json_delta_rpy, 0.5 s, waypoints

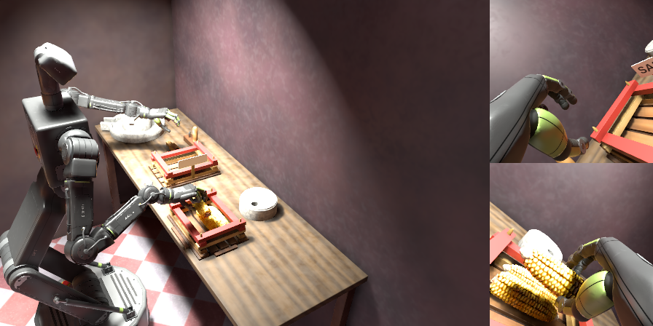R 428 -308 145, 55 -14 -82, 83 -1 56, 39, tips 15 19 124, 24 73 125, 6 72 125, -10 42 56, -22 42 51. L 581 258 190, 58 -35 -73, -52 53 -67, 52, tips 15 -13 124, 24 -80 125, 6 -80 125, -10 -40 66, -22 -39 60. Base. Camera -174 -1480 1175, 48 69 -53, 84 -55 5

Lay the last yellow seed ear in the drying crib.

{"right": {"position": {"x": -0.2, "y": -6.1, "z": -19.7}, "rotation": {"roll": 0.5, "pitch": 13.9, "yaw": 0.0}, "grip": 0.25, "thumb": {"thumb_x": 0.0, "thumb_y": 16.0, "thumb_z": -3.0}, "index": {"index_x": -0.9, "index_y": -8.0, "index_z": -1.6}, "middle": {"middle_x": 1.0, "middle_y": -7.0, "middle_z": -2.0}, "ring": {"ring_x": -1.0, "ring_y": 1.0, "ring_z": -1.0}, "little": {"little_x": 0.6, "little_y": -0.8, "little_z": 0.4}}, "left": {"position": {"x": -0.2, "y": 0.1, "z": 0.2}, "thumb": {"thumb_x": -0.1, "thumb_y": -0.2, "thumb_z": 0.0}, "middle": {"middle_x": 0.0, "middle_y": 0.2, "middle_z": 0.0}, "ring": {"ring_x": 0.0, "ring_y": 0.0, "ring_z": 0.1}, "little": {"little_x": 0.2, "little_y": -0.1, "little_z": 0.0}}, "base": {"forward": 0.1, "left": -0.2, "turn_left": 0.0}}
